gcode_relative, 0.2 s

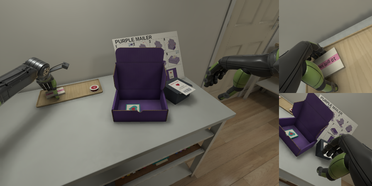R 457 -126 235, 15 20 -97, 77 59 24, 36, tips 15 21 125, 21 72 126, 4 72 125, -13 72 122, -28 75 109. L 564 599 19, -1 0 -100, -65 -76 1, 85, tips 15 3 124, 21 -96 126, 4 -99 125, -12 -97 122, -27 -94 107. Base. Head 13 37. Camera 106 20 458, 77 18 -61, 22 -97 0

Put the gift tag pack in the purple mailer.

T2 G91 G1 X-1.8 Y-2.3 Z-1.9 A0.2 B0.0 C0.0 S83.5
T2 M100 (middle) -0.3 1.3 -0.6
